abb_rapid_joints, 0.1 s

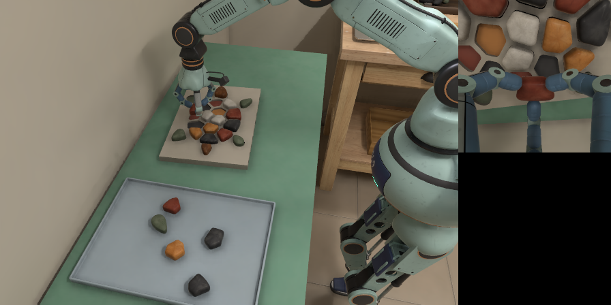R joints 13 53 67 1 55 -61, 621 -144 65, 0 0 -100, 67 74 0, 31, tips 0 -25 133, 20 11 132, -20 11 133. Torso joints 322. Base. Camera 418 768 765, 9 -72 -69, -99 -10 -1
MoveAbsJ [12.9,53.5,67.3,0.8,55.3,-61.0], vmax, fine, tool0;
g_MoveTo 31.4;
Set_thumb [0.0,-25.3,132.7];
Set_index [20.0,11.4,132.4];
Set_middle [-20.2,10.6,132.6];
Set_torso [322.1];
Set_base [0.0,0.0,0.0];

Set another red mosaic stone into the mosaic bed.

MoveAbsJ [14.6,56.4,63.0,0.5,56.1,-63.2], vmax, fine, tool0;
g_MoveTo 16.8;
Set_thumb [0.0,-20.1,129.7];
Set_index [14.6,7.7,129.3];
Set_middle [-13.9,6.1,128.6];
